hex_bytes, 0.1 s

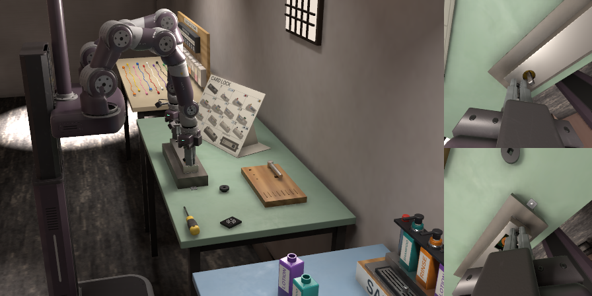R -125 847 1954, 0 100 4, -44 3 -90, 8. L -199 847 2232, -1 100 0, -60 -1 -80, 8. Base. Camera 938, 0 38 93, 100 0 0

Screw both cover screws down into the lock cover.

7FB7FD801805806ACFECB800800800806802AC6EDF800800800
